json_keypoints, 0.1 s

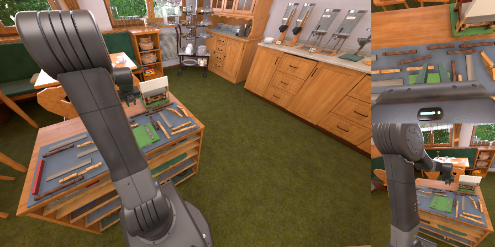R 618 -108 945, 41 0 -91, 0 -100 -1, 26. Base. Camera -99 -44 1402, 61 -38 -70, -53 -85 0
{"arm": {"points": [568.3, -108.7, 1054.0, 618.1, -85.4, 944.8, 617.9, -131.4, 944.6]}, "base": [0.0, 0.0, 0.000]}

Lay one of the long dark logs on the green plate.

{"arm": {"points": [598.4, -128.4, 1025.6, 654.2, -105.7, 919.3, 654.1, -151.7, 919.3]}, "base": [-0.1, 0.1, 0.000]}
